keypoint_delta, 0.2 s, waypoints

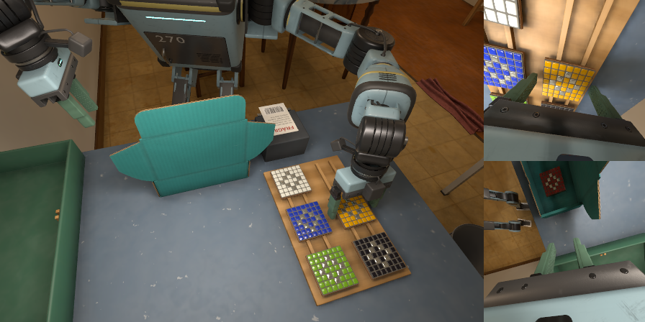R -293 374 387, 20 98 2, 20 -2 -98, 35. L 273 572 288, 6 98 -20, 96 0 28, 100. Base. Camera 1404, 1 81 59, 100 -2 0

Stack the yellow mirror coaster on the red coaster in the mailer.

R500500500 L500500500479500494522500506 B500500500
